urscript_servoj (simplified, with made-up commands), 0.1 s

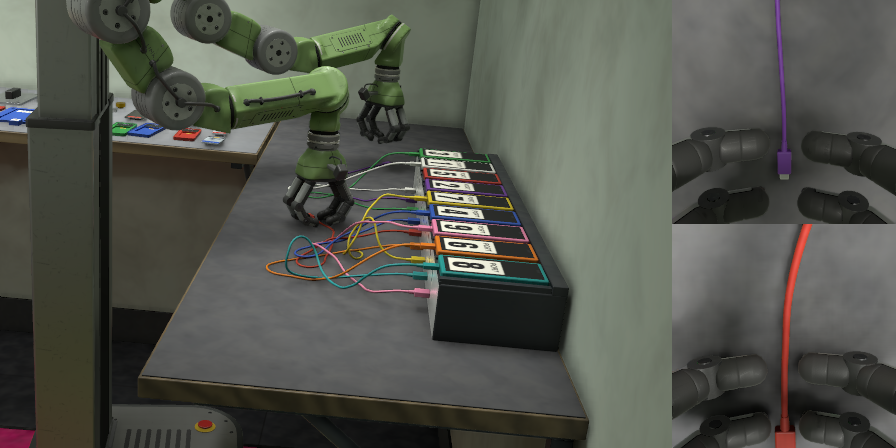R joints -27 -45 69 73 139 119 -35, 341 -73 -1, 1 -2 -100, -94 -35 0, 15, tips 18 -16 130, 18 16 131, -18 16 131, -18 -15 130. L joints 22 8 47 48 133 129 60, 534 381 61, 0 0 -100, -63 78 0, 16, tips 18 16 130, 18 -16 131, -18 -16 131, -18 16 131. Torso joints 741. Base. Camera 144 -1638 523, 14 94 -31, 99 -12 8
right: servoj([-0.4626, -0.7919, 1.2021, 1.2729, 2.4186, 2.0768, -0.6051])
right: rq_move(224)
right: set_thumb([0.018, -0.016, 0.130])
right: set_index([0.018, 0.016, 0.131])
right: set_middle([-0.018, 0.016, 0.131])
right: set_ring([-0.018, -0.015, 0.130])
left: servoj([0.3827, 0.1375, 0.8289, 0.8366, 2.3251, 2.2597, 1.0526])
left: rq_move(223)
left: set_thumb([0.018, 0.016, 0.130])
left: set_index([0.018, -0.016, 0.131])
left: set_middle([-0.018, -0.016, 0.131])
left: set_ring([-0.018, 0.016, 0.131])
set_torso([0.741])
set_base([0.000, 0.000, 0.0000])

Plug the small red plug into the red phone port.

right: servoj([-0.4616, -0.7886, 1.1919, 1.2729, 2.4267, 2.0634, -0.5982])
right: rq_move(223)
right: set_index([0.018, 0.015, 0.131])
right: set_middle([-0.018, 0.016, 0.130])
right: set_ring([-0.018, -0.016, 0.131])
left: servoj([0.3826, 0.1388, 0.8278, 0.8357, 2.3254, 2.2591, 1.0531])
left: set_index([0.018, -0.015, 0.131])
set_base([0.000, 0.000, -0.0001])
